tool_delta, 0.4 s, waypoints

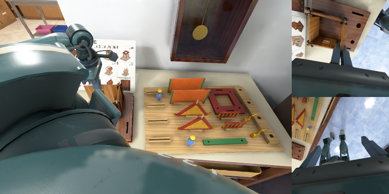R 375 176 29, 0 100 0, 66 0 -75, 110. L -191 396 396, 0 100 0, 3 0 -100, 5. Base. Head 49 49. Camera 631, 0 75 66, 100 0 0

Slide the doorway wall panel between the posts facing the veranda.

L500500511500500500495
